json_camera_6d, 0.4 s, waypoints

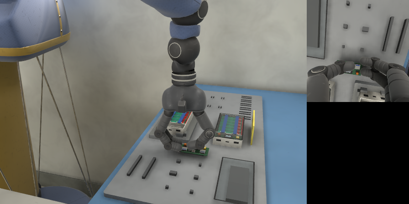R 81 123 806, 3 95 30, -98 -3 22, 11, tips 0 -18 159, 15 14 159, -15 17 161. Base. Camera 433, 0 -93 -36
{"arm": {"position": [0.081, 0.123, 0.806], "rotation": [-0.216, 0.298, -0.930, -0.976, -0.033, 0.217], "gripper": 0.011, "thumb": [0.000, -0.018, 0.159], "index": [0.015, 0.014, 0.159], "middle": [-0.015, 0.017, 0.161]}, "base": [0.000, 0.000, 0.000]}

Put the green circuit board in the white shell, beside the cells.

{"arm": {"position": [0.081, 0.118, 0.804], "rotation": [-0.216, 0.298, -0.930, -0.976, -0.032, 0.217], "gripper": 0.022, "thumb": [0.000, -0.026, 0.159], "index": [0.015, 0.024, 0.161], "middle": [-0.015, 0.024, 0.161]}, "base": [0.000, 0.000, 0.000]}
